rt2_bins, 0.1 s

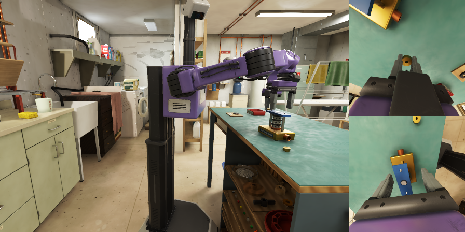R 508 0 166, 0 -1 -100, -92 -40 0, 76. L 505 223 115, 0 -1 -100, -72 69 0, 25. Base. Camera 260 -957 307, -28 93 -22, 96 29 0

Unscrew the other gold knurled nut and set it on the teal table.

0 128 135 128 128 128 128 48 129 131 111 128 128 120 255 128 128 128
